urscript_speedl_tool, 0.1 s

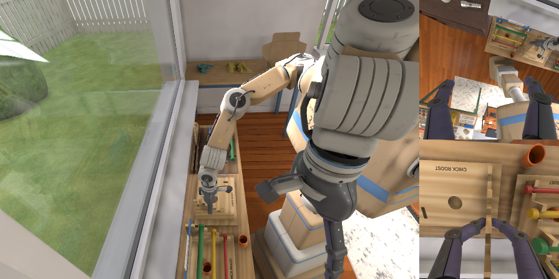R -31 812 479, -1 100 -1, -2 -1 -100, 3, tips 0 -12 145, 0 8 146. L 130 338 165, 0 100 0, -30 0 95, 126, tips 0 75 146, 0 -74 147. Base. Camera 1800, -3 67 75, 100 4 0

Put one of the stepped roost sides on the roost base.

speedl(in_tool([0.000, 0.000, 0.000, 0.00, 0.00, 0.00]), a=5) # right
rq_move(241) # right
set_thumb([0.000, -0.023, 0.002]) # right
set_index([0.000, 0.022, 0.001]) # right
speedl(in_tool([0.000, 0.000, 0.000, 0.00, 0.00, 0.00]), a=5) # left
rq_move(0) # left
set_thumb([0.000, 0.000, 0.000]) # left
set_index([0.000, 0.000, 0.000]) # left
set_base([0.000, 0.000, 0.00])
